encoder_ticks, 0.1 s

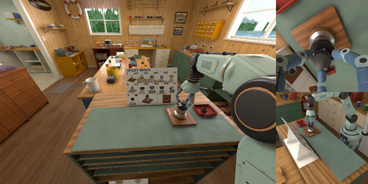R joints 13 15 74 3 79 -135, 501 -104 144, 1 0 -100, -53 85 -1, 42, tips 0 -29 147, 25 15 147, -25 14 146. Torso joints 155. Base. Head -2 34. Camera 70 207 523, 82 -3 -57, -4 -100 0
2191,2219,2893,2079,2947,513,42,0,-29,147,25,15,147,-25,14,146,155,0,0,2048,2022,2440

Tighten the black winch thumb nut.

2191,2219,2893,2079,2947,516,32,0,-24,147,21,12,147,-18,10,146,155,0,0,2048,2022,2440
